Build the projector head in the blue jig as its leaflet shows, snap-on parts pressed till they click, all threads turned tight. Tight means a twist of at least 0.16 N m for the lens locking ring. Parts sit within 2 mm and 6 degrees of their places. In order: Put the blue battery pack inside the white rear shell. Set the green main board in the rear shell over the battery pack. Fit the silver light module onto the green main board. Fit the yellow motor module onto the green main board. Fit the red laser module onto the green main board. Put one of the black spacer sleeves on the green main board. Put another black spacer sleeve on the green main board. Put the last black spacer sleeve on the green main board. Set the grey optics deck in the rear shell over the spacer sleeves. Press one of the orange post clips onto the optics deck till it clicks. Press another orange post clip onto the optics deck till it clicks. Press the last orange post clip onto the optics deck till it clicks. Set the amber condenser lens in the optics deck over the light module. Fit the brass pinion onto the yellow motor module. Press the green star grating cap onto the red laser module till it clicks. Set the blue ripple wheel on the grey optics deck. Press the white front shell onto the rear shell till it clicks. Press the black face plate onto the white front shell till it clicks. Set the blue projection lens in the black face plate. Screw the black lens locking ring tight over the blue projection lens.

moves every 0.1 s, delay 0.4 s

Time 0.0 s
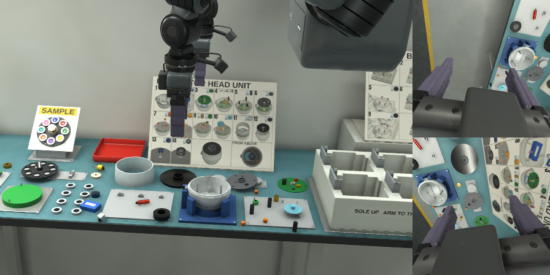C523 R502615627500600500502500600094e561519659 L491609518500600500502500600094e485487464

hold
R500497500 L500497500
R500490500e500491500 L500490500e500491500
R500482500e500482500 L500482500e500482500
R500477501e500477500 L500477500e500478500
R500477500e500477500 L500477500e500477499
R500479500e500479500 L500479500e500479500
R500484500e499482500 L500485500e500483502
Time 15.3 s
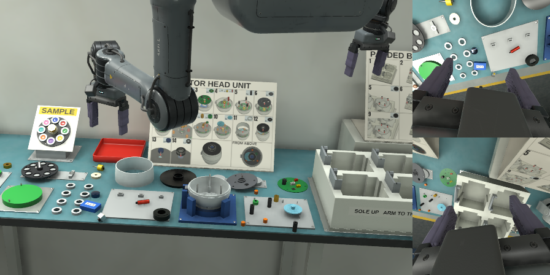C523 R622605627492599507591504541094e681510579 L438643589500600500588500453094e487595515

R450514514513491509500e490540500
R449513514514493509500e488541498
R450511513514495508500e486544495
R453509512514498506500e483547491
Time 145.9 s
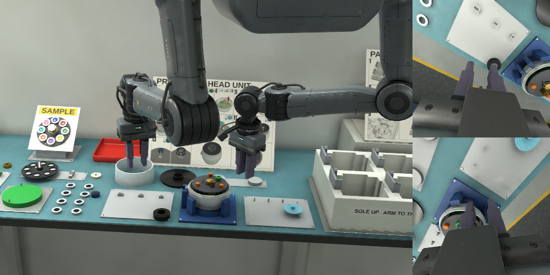C523 R539666571502600502568500427023e622593542 L461657564500600500593500537027e499590482

R530510497
R515505498500500499500
hold
hold
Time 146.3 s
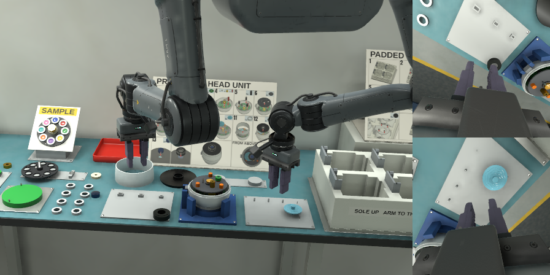C523 R563674567505600503569499427026e640586540 L461657564500600500593500537027e498589482

hold
R501511500500500501500
R501522501
R501524501e492505505
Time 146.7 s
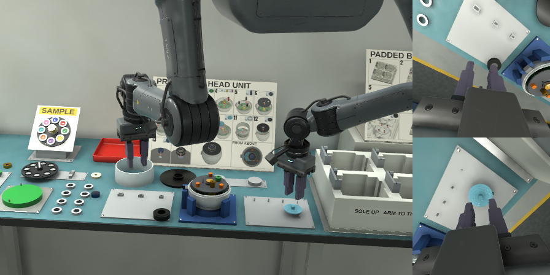C523 R571677566507600503569498427026e645583538 L461657564500600500593500537027e498589482

R501521501e493504505
R501513501e496503502
Re499501500
R500500500
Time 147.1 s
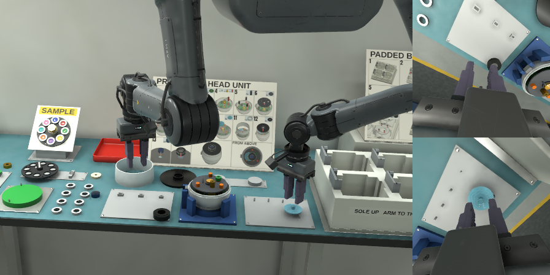C523 R571681566506600503569498427026e644584539 L461657564500600500593500537027e498589482

R500500500499500500482
hold
R500500500
hold
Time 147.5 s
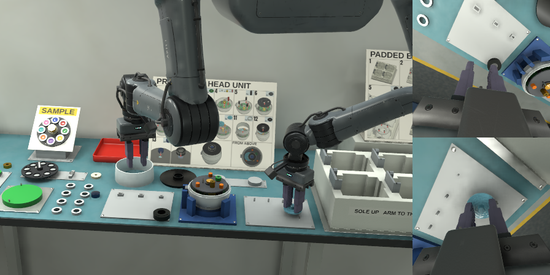C523 R571687566506600503569498427026e642585540 L461657564500600500593500537027e498590482

hold
hold
hold
hold
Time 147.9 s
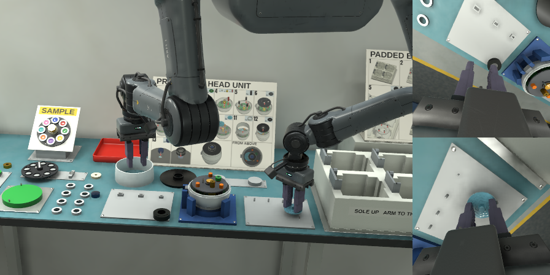C523 R571687566506600502569498427026e641585539 L461657564500600500593500537027e498590482

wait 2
R495490500
R487480500500499501500
R472478501500497501500
R458478501499495501500
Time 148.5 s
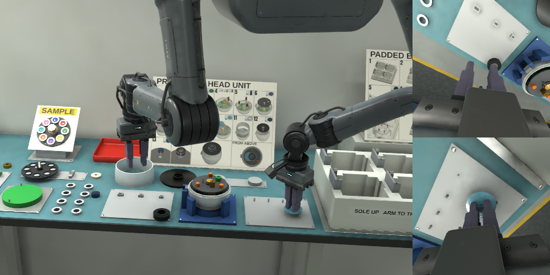C523 R571687566506600502569498427011e641585539 L461657564500600500593500537027e498590482

R449478502499494501500
R448478502499494501500
R449479502499494501500
R448479501499495501500
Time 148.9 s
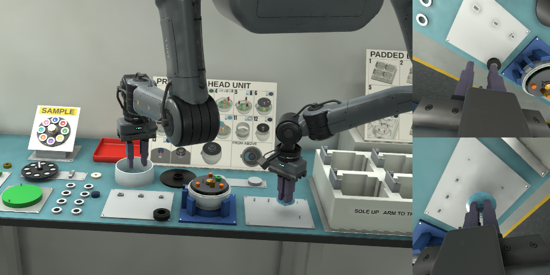C523 R563680567505600502571498430011e640586539 L461657564500600500593500537027e498590482

R448479501499495501500
R448480501499494501500
R449482502499494501500
R451485501499495501500
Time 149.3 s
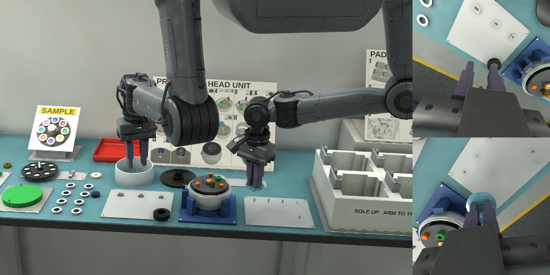C523 R540670568503600501577498436011e625592543 L461657564500600500593500537027e498590482

R460493501500496501500
R473502501500497501500
R487505500
R496504500
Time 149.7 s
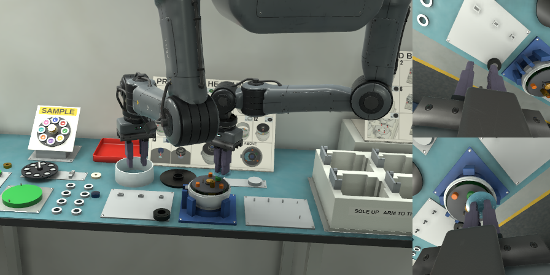C523 R517661569502600500582499443011e606595546 L461657564500600500593500537027e498590482

hold
hold
hold
hold
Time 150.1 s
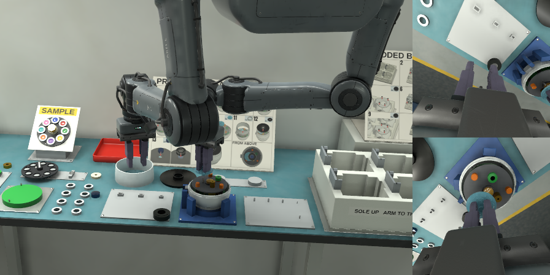C523 R507662570501600500584499446011e594595549 L461657564500600500593500537027e498590482

R500504499502500499500
R499507498503500499500
R499507499502500499500
R500506500
hold
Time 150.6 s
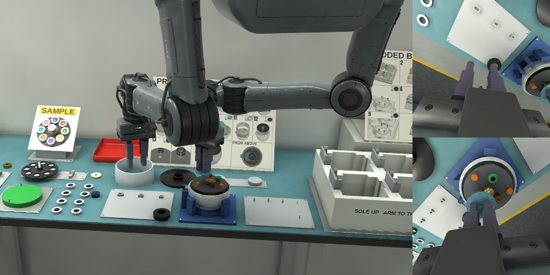C523 R507662570501600500584499446011e594595549 L461657564500600500593500537027e498590482

hold
hold
R500505500
R500509500500500500508
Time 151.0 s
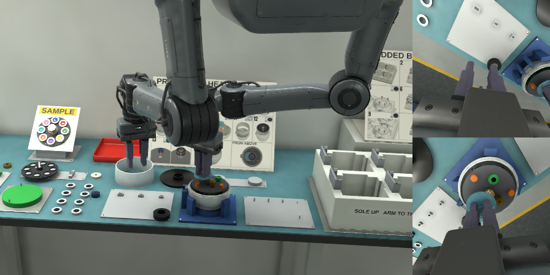C523 R507665569502600503584499446011e593594551 L461657564500600500593500537027e498590482

R500506500
hold
hold
hold
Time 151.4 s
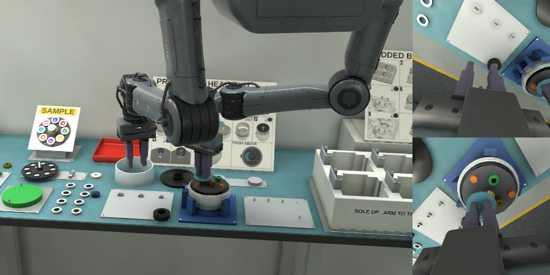C523 R507667569502600503584499446011e593594551 L461657564500600500593500537027e498590482

hold
R500489500
R501478499500499500500 L500500502
R506469499500495500500 L498501509500498500500
R514467498500490500500 L496504518500496500540
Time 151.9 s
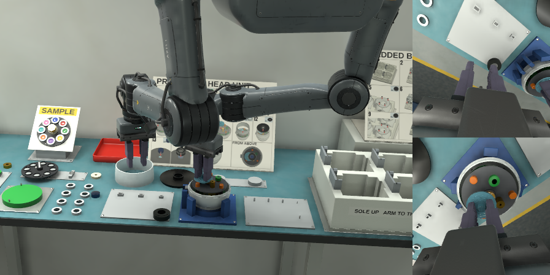C523 R507668569502600503584500446019e593594551 L461657564500600500593500537027e498590482

R531481497499479499500 L495510530500494500540
R546498495498467499500 L493516539500491500540
R553504494499462499500 L492520543500490500540
R554504494499462500500e545494481 L492521545500490500540
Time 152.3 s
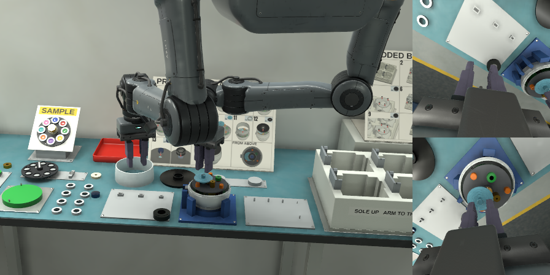C523 R508659569502600503586500449019e595595551 L461657565500600500593500538027e498590484

R553504494499462500500 L491520545500489501526
R553504494499463500500 L490520544500489501500
R551503494499463500500 L491520543500490500500
R548503494499465499500 L493518541501491500500
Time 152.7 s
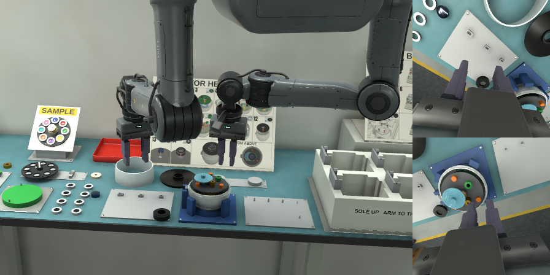C523 R525655566501600502600499490019e612595545 L458664581500600500587500549052e490594498

R539503495499472499500 L494514533501493500500
R528502496499481500500 L495510522500495500500
R514501498499490500500 L497505511500497500500
hold
